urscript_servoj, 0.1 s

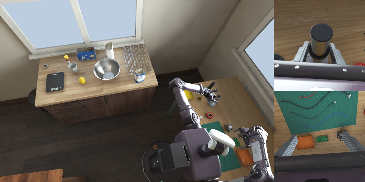R joints 154 -8 -133 94 -28 59 -158, 439 66 265, 0 0 -100, 0 100 0, 110. L joints 58 104 -86 107 -7 10 -97, 505 482 96, 79 -21 -57, -26 -97 0, 49. Torso joints 667. Base. Camera -395 -54 1427, 9 47 -88, 99 -13 3
servoj([2.6849, -0.1419, -2.3234, 1.6345, -0.4808, 1.0367, -2.7635]) # right
rq_move(0) # right
servoj([1.0069, 1.8215, -1.4959, 1.8703, -0.1252, 0.1670, -1.7017]) # left
rq_move(141) # left
set_torso([0.667])
set_base([0.000, 0.000, 0.0000])

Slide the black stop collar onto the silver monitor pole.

servoj([2.6853, -0.1410, -2.3234, 1.6355, -0.4808, 1.0367, -2.7636]) # right
servoj([0.9599, 1.7595, -1.5579, 1.8189, -0.0260, 0.1562, -1.7218]) # left
rq_move(163) # left
set_base([0.000, 0.000, -0.0001])
